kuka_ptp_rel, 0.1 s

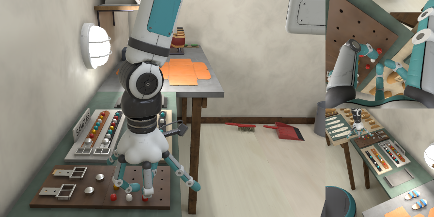R joints -49 65 97 0 18 -43, 390 382 36, 0 0 -100, -4 100 0, 21, tips 0 -19 133, 108 -35 133, 11 15 132, -11 15 133, -112 -36 129. Torso joints 867. Base. Camera 134 798 437, 41 -82 -40, -90 -44 -1

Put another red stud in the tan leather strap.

PTP_REL {A1 0.08, A2 1.15, A3 -0.82, A4 0.01, A5 -0.34, A6 -0.09}
GRIP(21.3)
